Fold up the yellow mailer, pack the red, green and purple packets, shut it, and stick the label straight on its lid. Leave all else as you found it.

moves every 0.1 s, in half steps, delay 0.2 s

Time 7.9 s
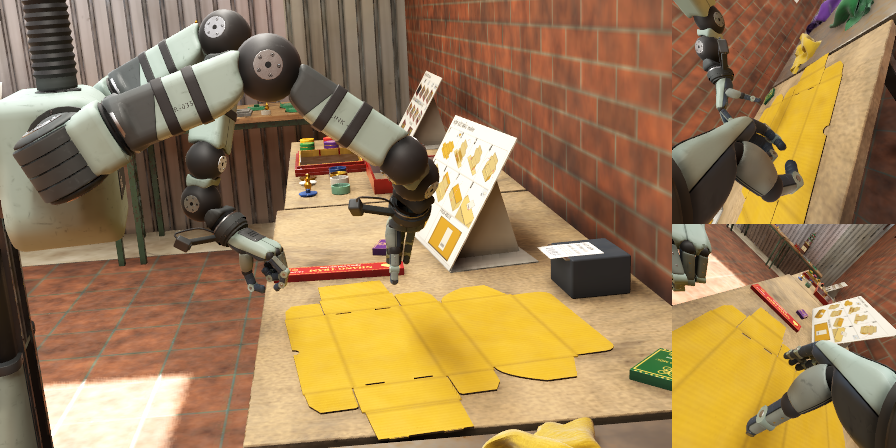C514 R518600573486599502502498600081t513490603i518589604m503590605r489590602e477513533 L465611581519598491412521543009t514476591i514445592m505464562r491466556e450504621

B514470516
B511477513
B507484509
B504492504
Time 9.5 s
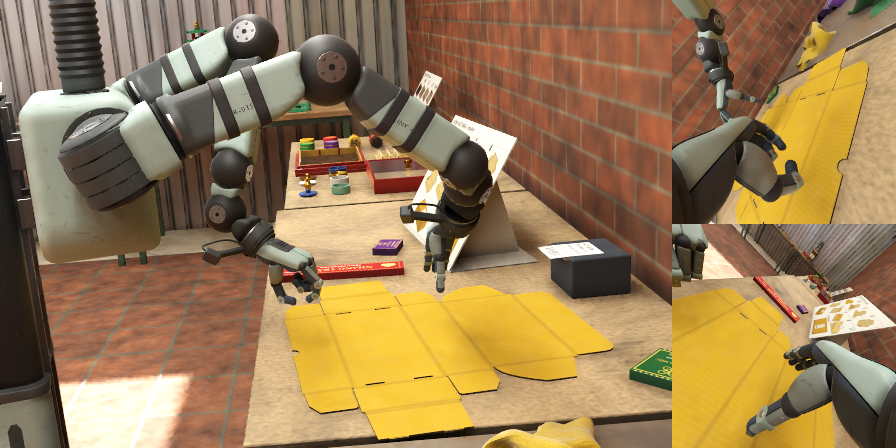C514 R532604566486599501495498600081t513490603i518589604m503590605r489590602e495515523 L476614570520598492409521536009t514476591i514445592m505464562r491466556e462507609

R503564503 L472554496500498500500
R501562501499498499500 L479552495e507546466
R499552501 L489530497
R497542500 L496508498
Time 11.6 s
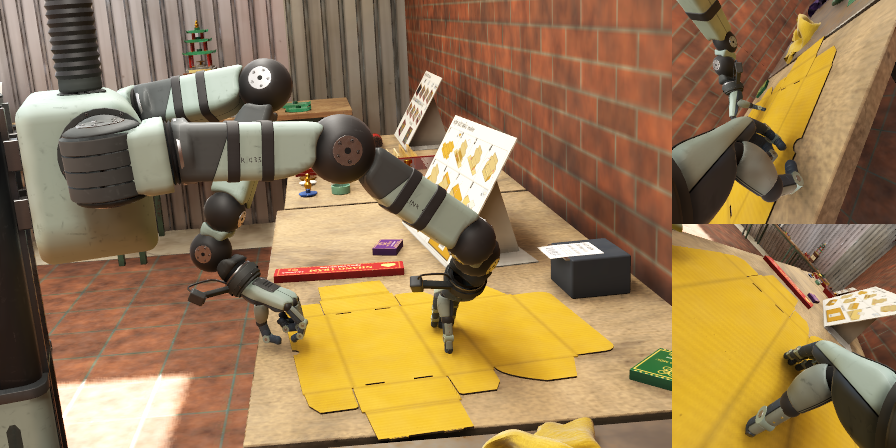C514 R535627567488599504493495600081t513489603i518589604m505589606r489590602e499541521 L469628568520598492409521535009t514476591i514445592m505464562r491466556e468525604

hold
Rm494505500
R496530498
Rt499503501m493505500
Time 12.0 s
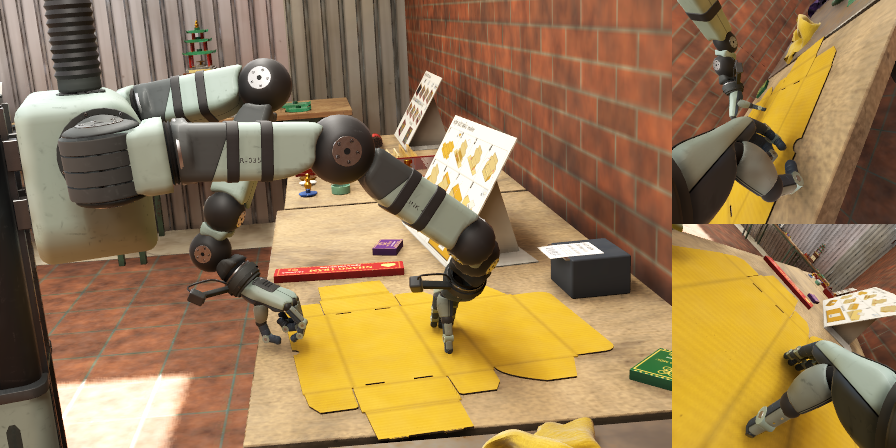C514 R534627567488599504493495600081t512489603i518589604m504588605r489590602e499541521 L469628568520598493409521535009t514476591i514445592m505464562r491466556e468525604

R496532498 Li502506502
Rm493505500 Li503509495
Rm493506500 Li503510495
Li501509494
Li500508493
Li500508493
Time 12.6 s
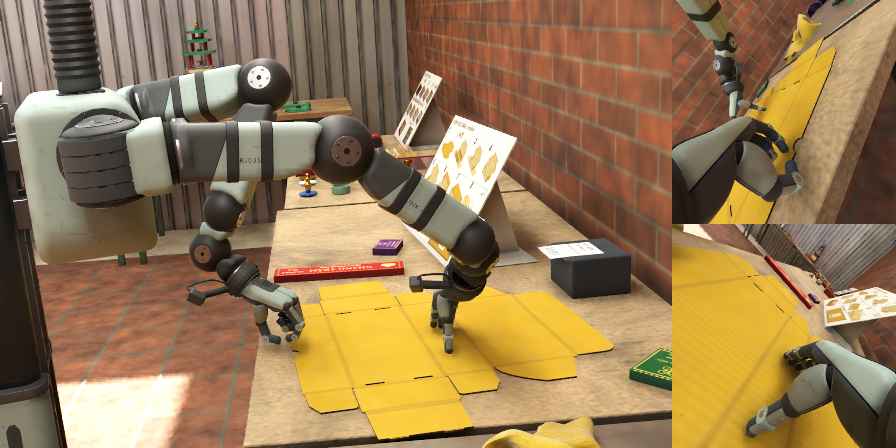C514 R534627567488599504492495600081t512489603i518589604m504589605r489590602e499541521 L469628569520598493409521535006t514476591i517452589m505464562r491466556e468525604

Li499507492
Li499506492
Li499506492
Rt500503501 Li500505492
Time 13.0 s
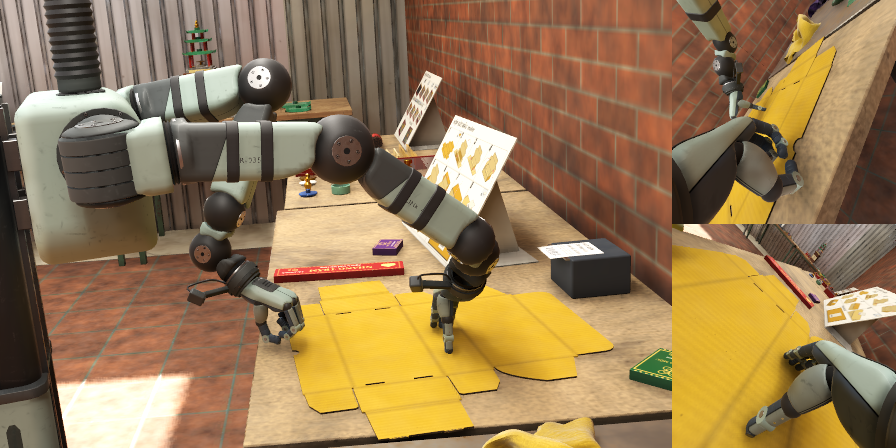C514 R534627567488599504492495600081t512489603i518589604m503590605r489590602e499541521 L469628569520598493409521535000t514476591i517464580m505464562r491466556e468525604

Li500504492
Li500503492
hold
Rt500504501
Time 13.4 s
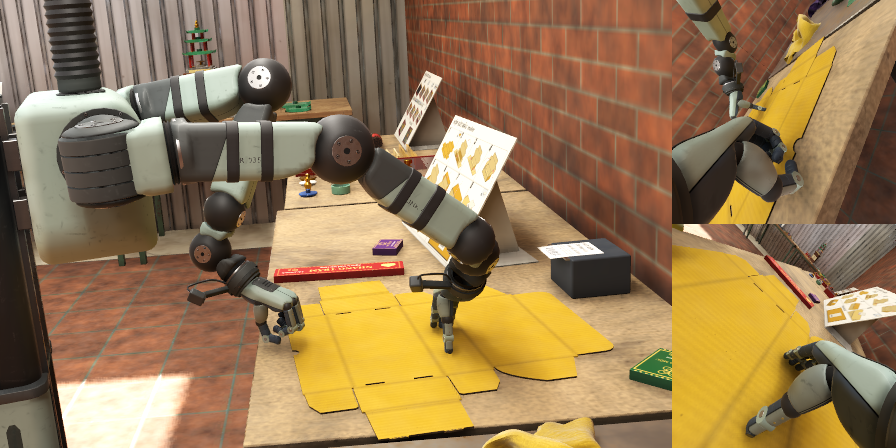C514 R534627567488599504492495600081t513489603i518589604m503590605r489590602e499541521 L469628569520598493409521535000t514476590i517470569m505464562r491466556e468525604

hold
L503502503
Rm494505501
hold
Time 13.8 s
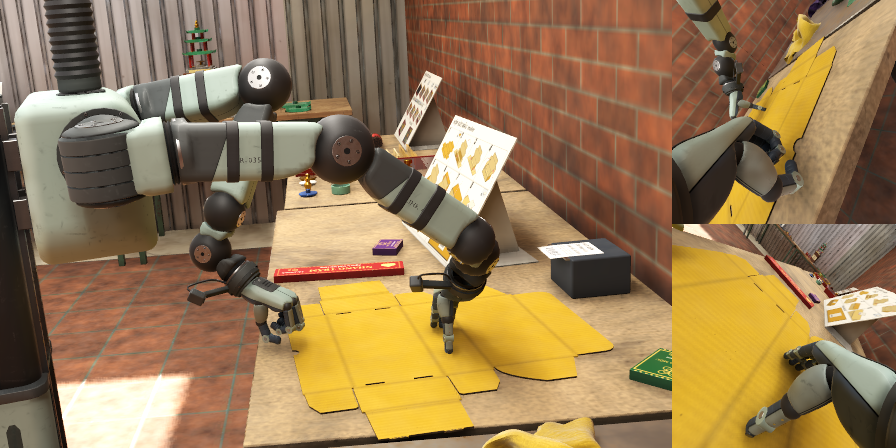C514 R534627567488599504492496600081t513489603i518589604m503590605r489590602e499541521 L469628569520598493409521535000t514476590i517472564m505464562r491466556e468525604

L503502503
hold
hold
L503504503
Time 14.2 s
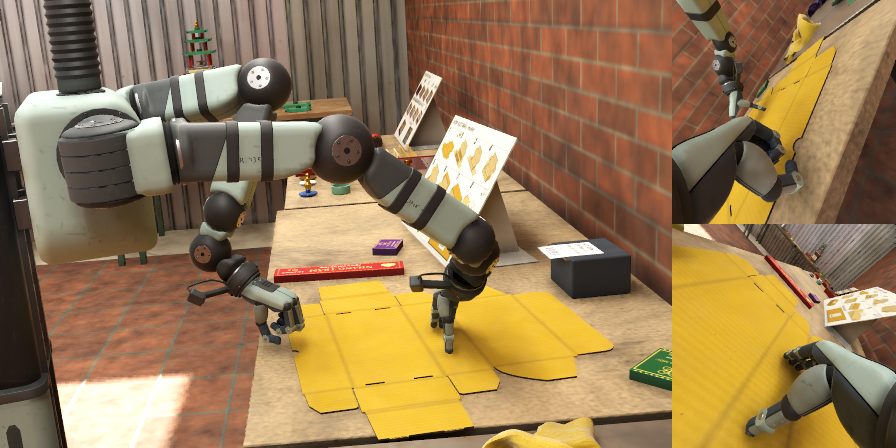C514 R534627567488599504492495600081t513489603i518589604m503590605r489590602e499541521 L469628569520598493409521535000t514476590i517472564m505464562r491466556e468525603

L503508503e500504494
Rt499505501 L503512503e500506494
Rm494504500 L504512502e500506494
L503510503e500506494
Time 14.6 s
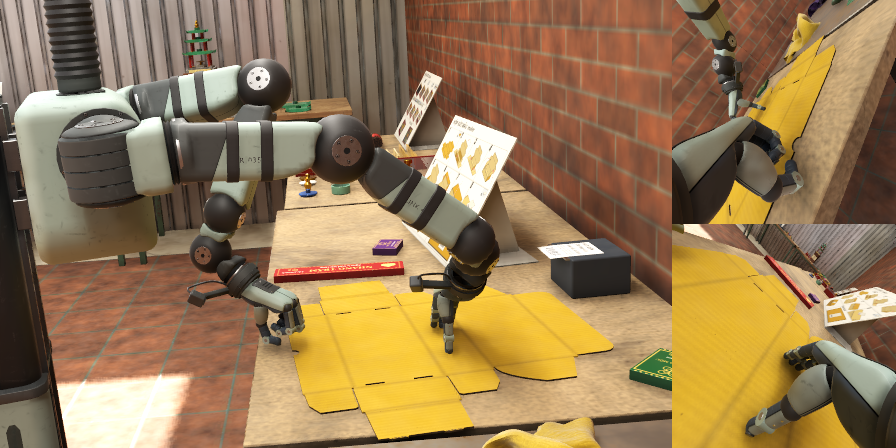C514 R534627567488599504492495600081t513489603i518589604m503590605r489590602e499541521 L469629569520598493409521535000t514476590i517472564m505464562r491466556e468526602

L501510501e499504493
L503510503e500504497
Rt500506502 L503502503e499498499
Rt500507502
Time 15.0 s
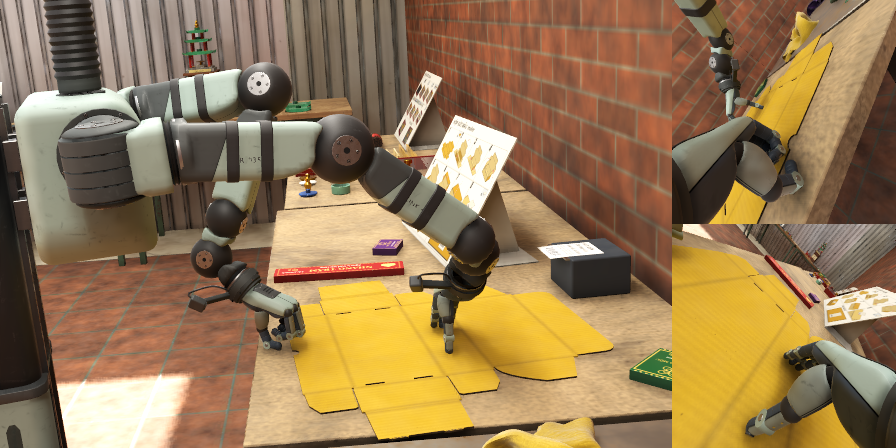C514 R534627567488599503492496600081t513489603i518589604m503591605r489590602e499541521 L469631569520598493409521535000t514476590i517472564m505464562r491466556e468527601

Rm495503501
Rt500508502
hold
Rt500508502m495502501
hold
L506502503
L508500503
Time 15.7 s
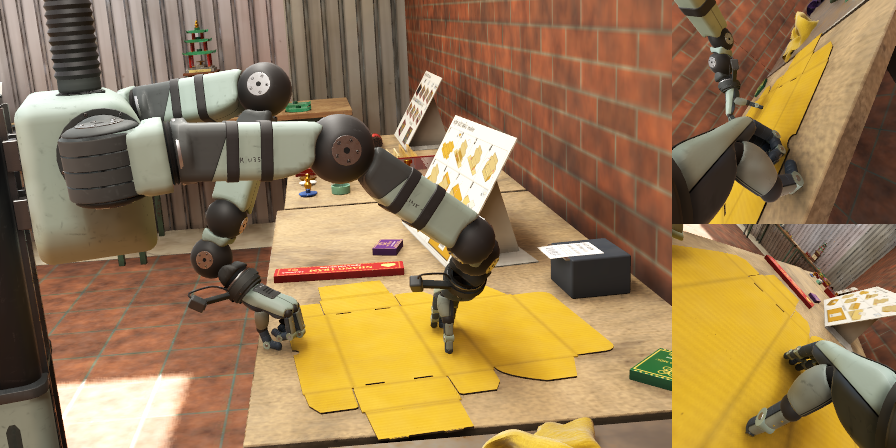C514 R535627567488599503492496600081t513489603i518589604m503591605r489590602e499541521 L469631569520598493409521535000t514476590i517472564m505464562r491466556e468527601

Rt500507501 L511502503e499494499
Rt500506501m495501501 L511502503e500496503
Rt499506501 L511502503e500496503
Rt499505500 L511502503e500494500
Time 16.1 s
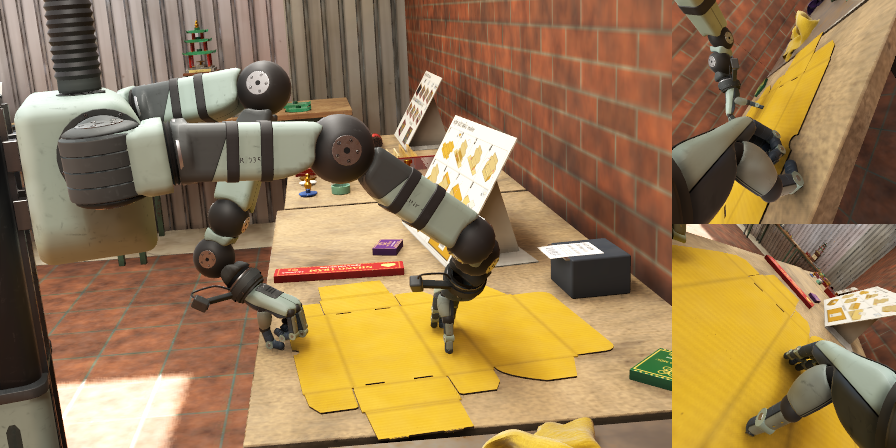C514 R535627567488599503492496600081t513489603i518589604m503591605r489590602e499541521 L471631569519598493409521535000t514476590i517472564m505464562r491466556e468526600

Rm495500501 L511502503e500496503
Rt499504500 L512502505e500500506
Rm495499501 L510500505e501496510
L511502503e501498507
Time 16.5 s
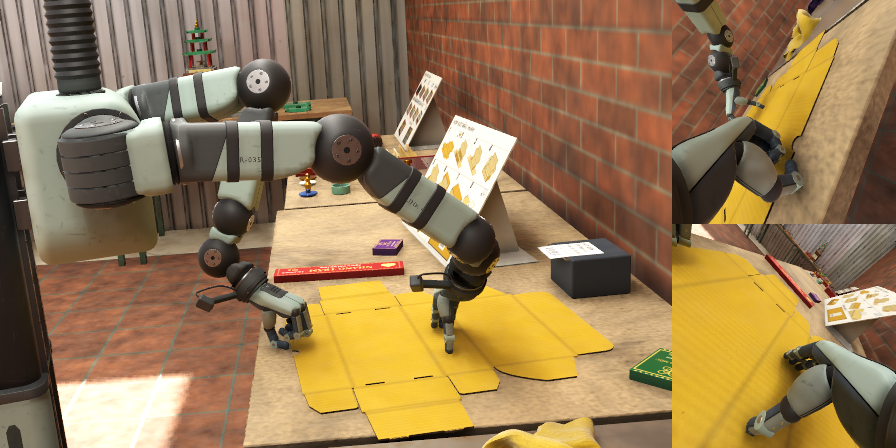C514 R535627567488599503492496600081t513489602i518589604m503592605r489590602e499541521 L473631569519598493409521535000t514476590i517472564m505464562r491466556e468526601

Rt499505501 L511502503e501498507
Rm495498501 L514502504e501500510
R496534501 L517502504e501502513
Rm496498502 L503502503500500500500e500500497
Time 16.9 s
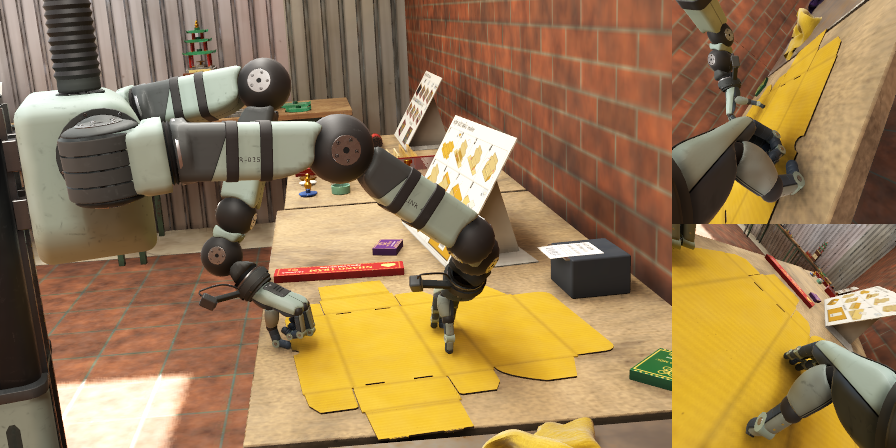C514 R534627567488599503492496600081t512489602i518589604m503591605r489590602e499541521 L474631569519598493409521535000t515477591i517472564m505464562r491466556e468525603

Rm496498502 L501504501
hold
Rm496498502
hold
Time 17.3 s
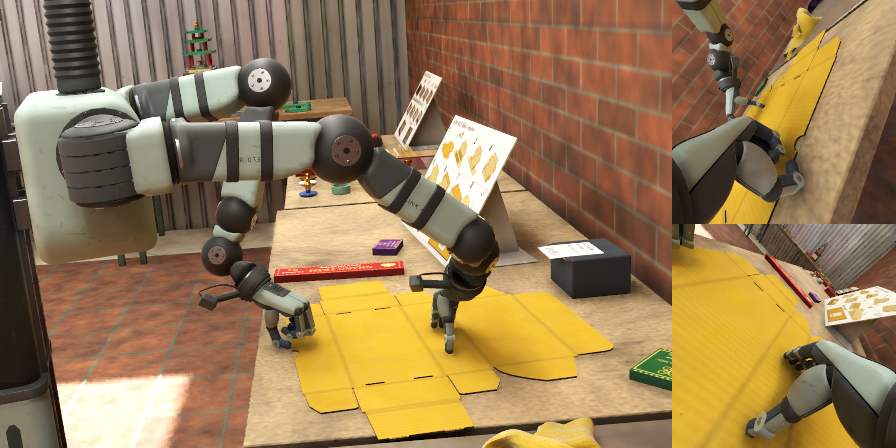C514 R535627567488599503492496600081t513488602i518589604m503591604r489590602e499541521 L473631569519598493409520535000t515477591i517472564m505464562r491466556e468525604

hold
Rm496497503
hold
L508502503499500499500
L513502502e500500500
L515494502e500498524
L515484502e500490535
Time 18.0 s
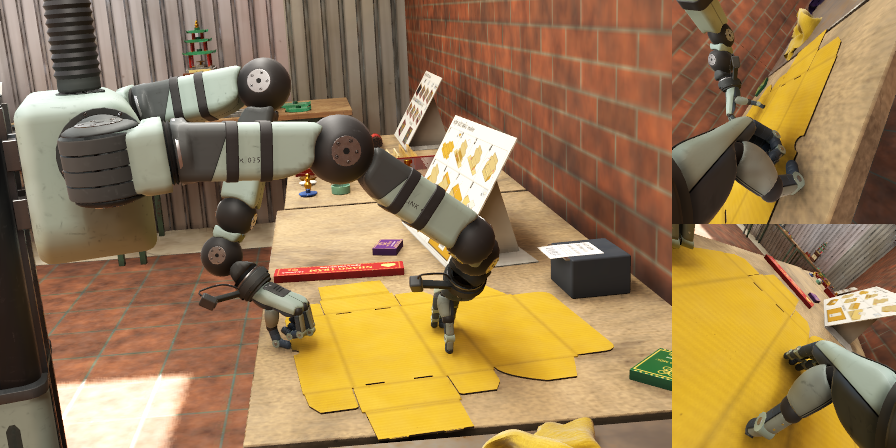C514 R535627567488599504493495600081t513488602i518589604m503590605r489590602e499541521 L474631569519598493409521535000t515477591i517472564m505464562r491466556e468525603

L514474504e497482538
Rm496496502 L514464504e494474541
L517456504e489468545
L520448504e487462542
